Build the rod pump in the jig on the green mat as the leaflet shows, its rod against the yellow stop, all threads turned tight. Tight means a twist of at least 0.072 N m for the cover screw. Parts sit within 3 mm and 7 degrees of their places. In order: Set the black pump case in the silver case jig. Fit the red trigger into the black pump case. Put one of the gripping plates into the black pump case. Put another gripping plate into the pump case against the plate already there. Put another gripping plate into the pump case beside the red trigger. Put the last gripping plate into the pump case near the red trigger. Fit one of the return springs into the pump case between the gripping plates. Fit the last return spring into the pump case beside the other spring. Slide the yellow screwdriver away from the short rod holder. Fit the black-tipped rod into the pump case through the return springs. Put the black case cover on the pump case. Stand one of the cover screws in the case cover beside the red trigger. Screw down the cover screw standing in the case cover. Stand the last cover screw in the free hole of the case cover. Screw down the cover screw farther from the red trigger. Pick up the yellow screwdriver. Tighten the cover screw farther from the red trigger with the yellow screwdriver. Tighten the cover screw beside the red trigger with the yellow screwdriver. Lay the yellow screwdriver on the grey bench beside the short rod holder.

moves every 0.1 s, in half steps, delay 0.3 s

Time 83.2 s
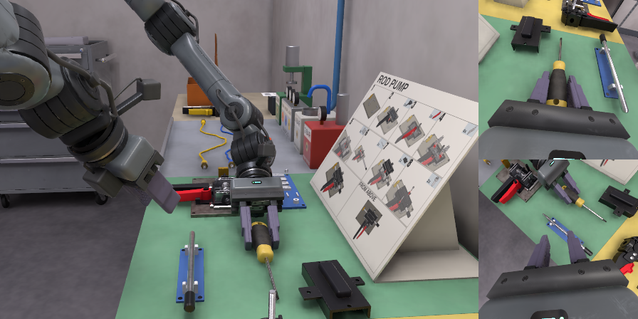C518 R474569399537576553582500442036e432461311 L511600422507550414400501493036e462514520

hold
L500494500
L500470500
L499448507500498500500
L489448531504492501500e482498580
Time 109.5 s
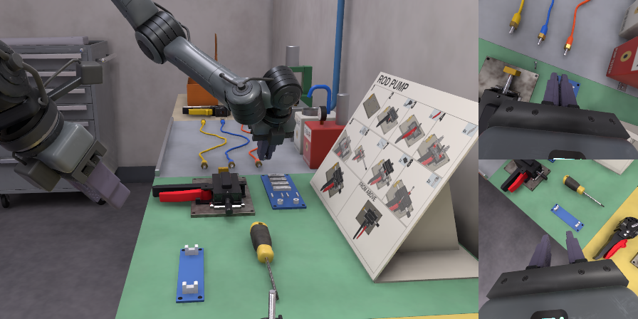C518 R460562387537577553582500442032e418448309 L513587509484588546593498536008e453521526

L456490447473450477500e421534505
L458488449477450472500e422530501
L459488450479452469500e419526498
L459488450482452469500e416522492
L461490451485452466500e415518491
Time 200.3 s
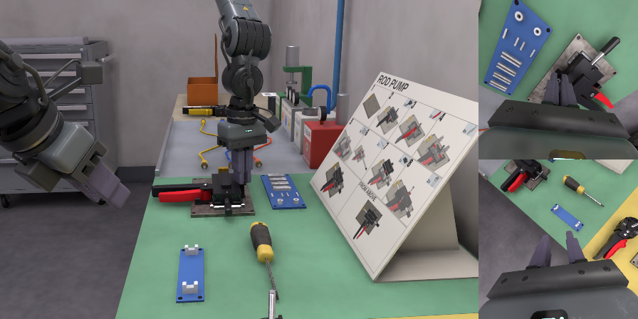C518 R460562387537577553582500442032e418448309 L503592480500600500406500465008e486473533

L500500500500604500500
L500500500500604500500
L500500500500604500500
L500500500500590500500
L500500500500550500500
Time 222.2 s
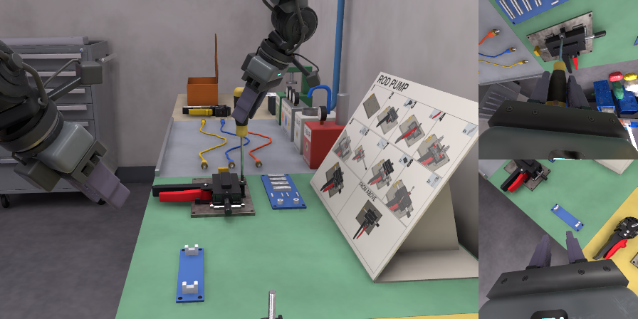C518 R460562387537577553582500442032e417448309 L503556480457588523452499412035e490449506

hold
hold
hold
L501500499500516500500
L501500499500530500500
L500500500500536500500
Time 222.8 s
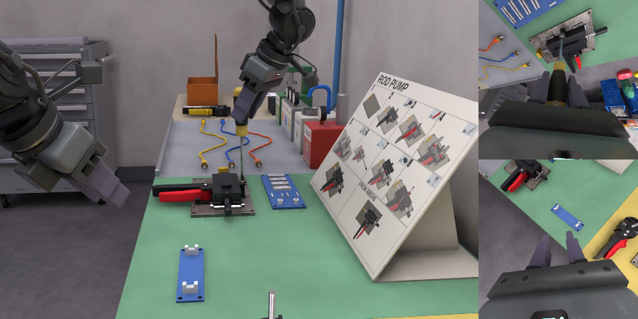C518 R460562387537577553582500442032e417448309 L503556480458588523450499413035e490449506

L500500500499534499500
L500500500499522499500
hold
hold
L501500499500516500500
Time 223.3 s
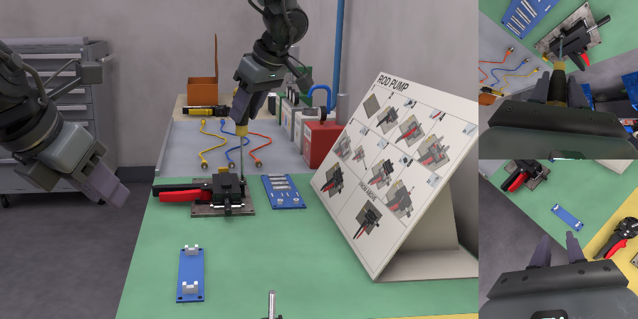C518 R460562387537577553582500442032e417448309 L503556480466588533430500429035e489446500

L501500499500532500500
L500500500500538500500e498496487
L500500500500534500500
L501500501499522501500
hold
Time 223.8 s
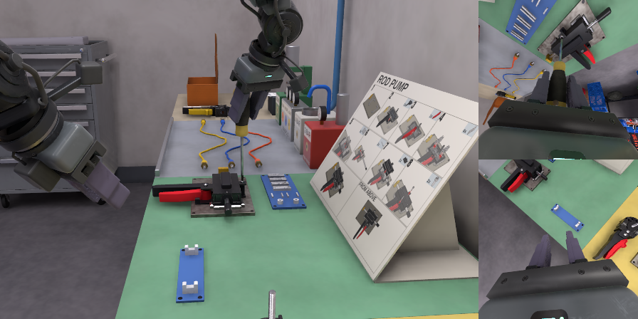C518 R460562387537577553582500442032e417448309 L503556480472588539418500443035e489445497

L500500500500506500500
hold
L500500500500502500500
L500496500500492500500
L500490500500482500500
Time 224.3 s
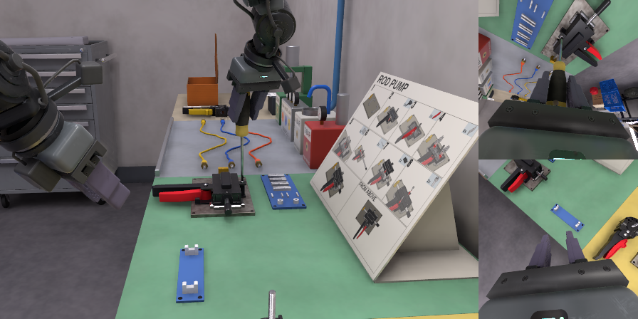C518 R460562387537577553582500442032e418448309 L503556480476588541413500450035e488445496

L497484500500478500500
L491482497500480500500
L480484495500468500500
L472486492500452500500
L467488491500442500500
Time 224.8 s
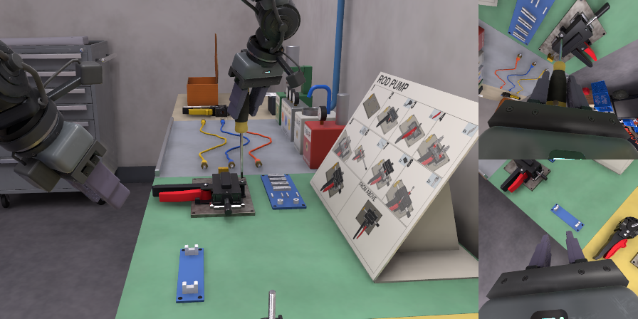C518 R460562387537577553582500442032e417448309 L502554479470588537421500438036e489444500

L464488491500438500500e503498564
L463490490499438501500e502496574
L464488488499438501500e499508585
L467488488500438500500e494522591
L469490489500438500500e485524591
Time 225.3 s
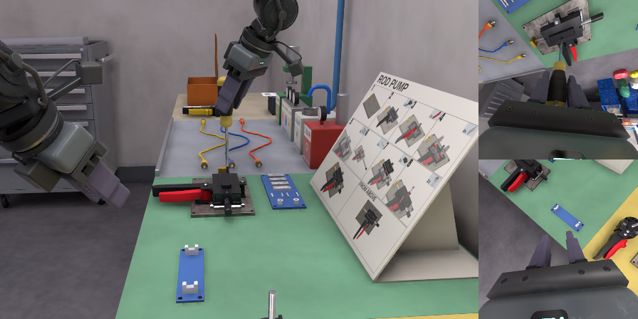C518 R460562387537577553582500442032e417448309 L493550477456588517464499407036e491445516

L469494489499442501500
L474498489499448501500
L484514493501466501500
L494526497501486501500
L500522497
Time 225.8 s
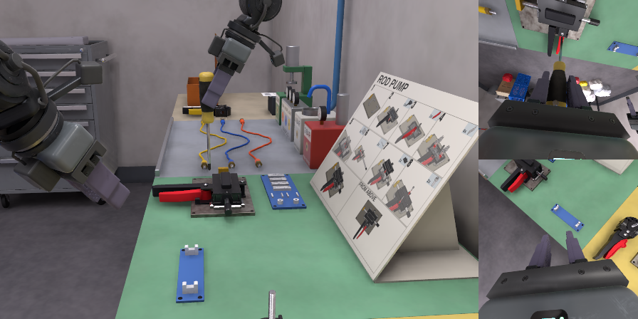C518 R460562387537577553582500442032e417448309 L484548474453588490519499402036e488451540

L500512500
hold
hold
hold
L500500500500498500500
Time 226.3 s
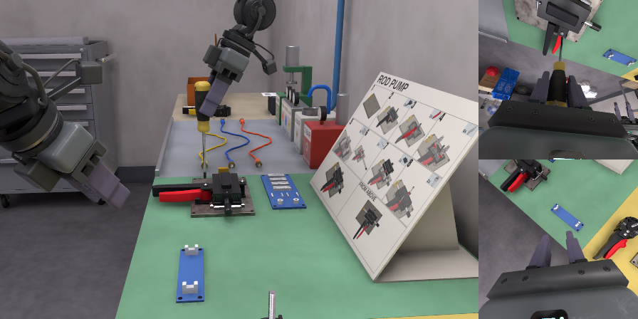C518 R460562387537577553582500442032e417448309 L483553474454588488525500403036e487455541

hold
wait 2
L501506501499500499500
L500512503
L500512503
L501510501
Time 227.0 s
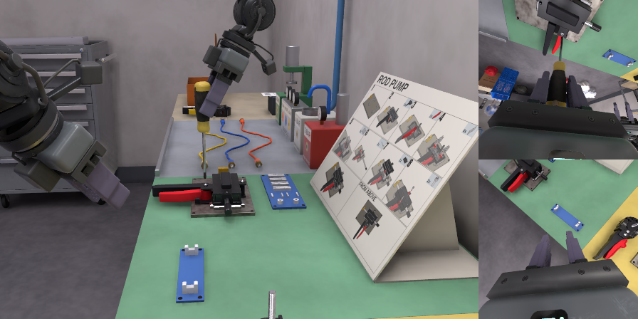C518 R460562387537577553582500442032e417448309 L483553474454588487526499403036e487455542

L503510500
L500508500
L500504500
L500502500
hold
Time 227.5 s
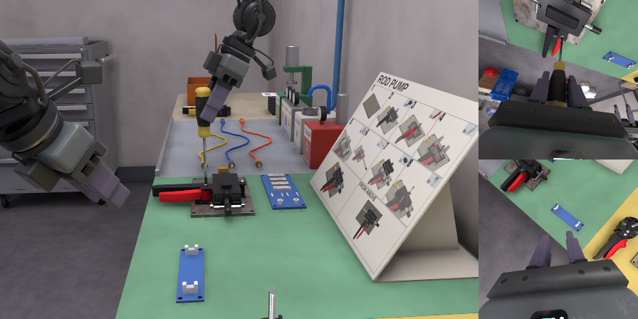C518 R460562387537577553582500442032e417448309 L484556474454588487526499403036e487457541

hold
L500502500501516499500
L500502500501530499500
L500502500501534499500
L500502500499534499500
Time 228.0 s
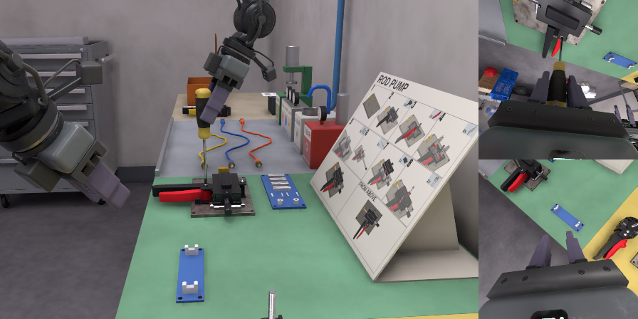C518 R460562387537577553582500442032e417448309 L484556474454588489521499402036e488457540

L499502501499534499500
L500502500500534500500
L500502500500534500500
L500502500500534500500e507482452
L499502501499536499500
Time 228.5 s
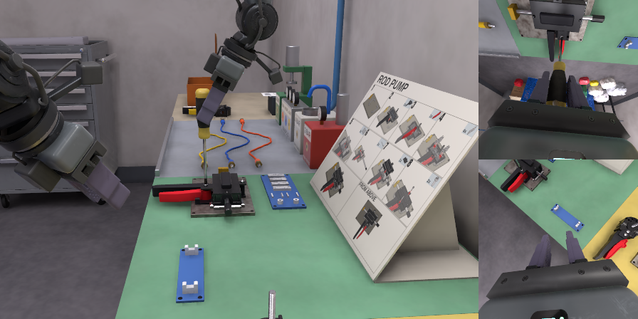C518 R460562387537577553582500442032e417448309 L484556474452588504489499401036e490453527

L499502501500536497500
L500502500501534499500
L500502500500534500500
L500502500500534500500
L499502501499534499500
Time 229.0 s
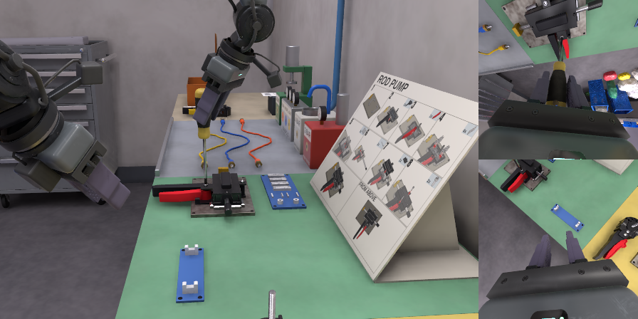C518 R460562387537577553582500442032e418448309 L484556474456588520457499410036e491449515

L499502501499534499500
L500502500500532500500
L501500499500520500500
hold
hold
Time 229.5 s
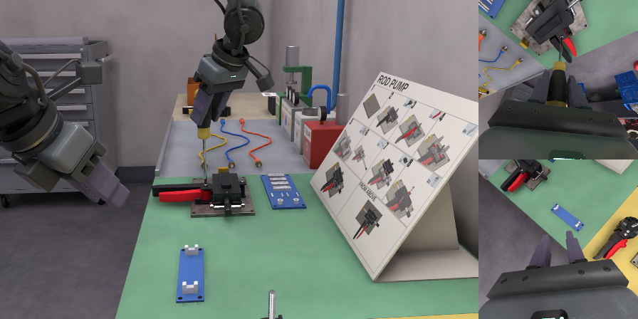C518 R460562387537577553582500442032e418448309 L484556474465588532431499428036e490446505

L500500500500514500500
L500500500500528500500
L500500500500534500500
L500500500500534500500
L500500500500522500500
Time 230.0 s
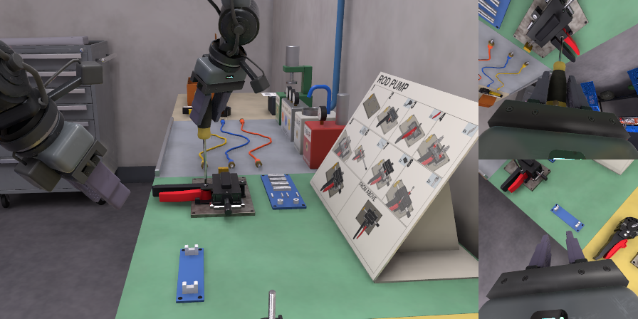C518 R460562387537577553582500442032e418448309 L484556474469588536422499437036e490445502

hold
hold
L500500500500516500500
L500500500500532500500
L500500500500536500500
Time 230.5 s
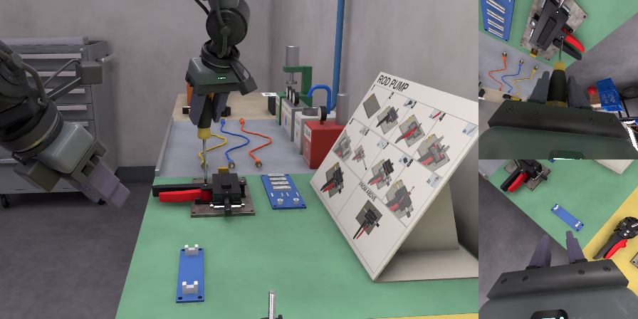C518 R460562387537577553582500442032e418448309 L484556474475588541413499450036e489443498

L500500500500534500500e498500490
L500500500500522500500
hold
hold
L501500501500518500500
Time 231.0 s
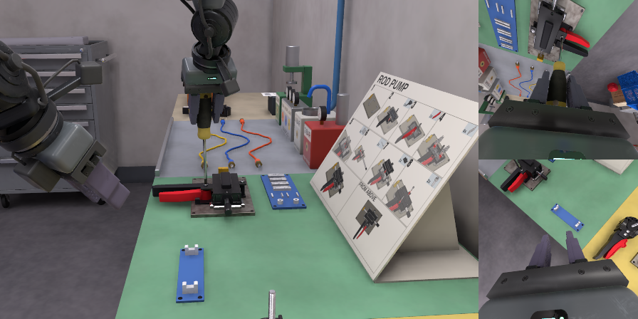C518 R460562387537577553582500442032e418448309 L483556474487588546403499474035e488442494

L501500501500534500500
L500500500500538500500
L500500500500536500500e498502493
L500500500500524500500
hold
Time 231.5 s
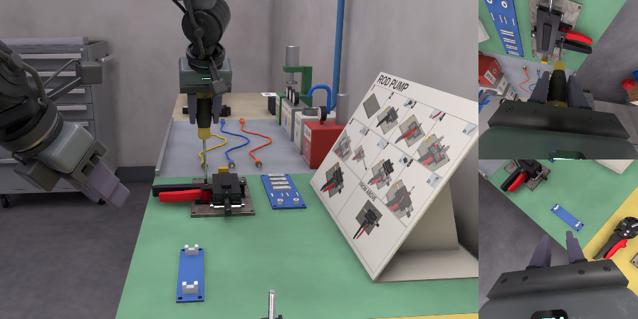C518 R460562387537577553582500442032e417448309 L484556474496588547400499493035e487440491

hold
L501500499500520500500
L500500500500534500500
L500500500500540500500
L503500500500538500500e497496494
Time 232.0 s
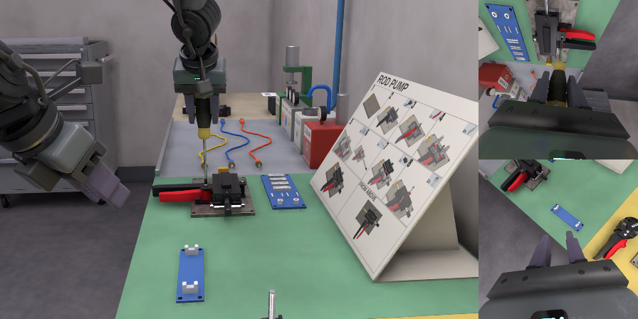C518 R460562387537577553582500442032e418448309 L484556474502588547400499507035e487441491

L501500499501524501500
hold
L500500500
L500500500500504500500
L500500500500506500500
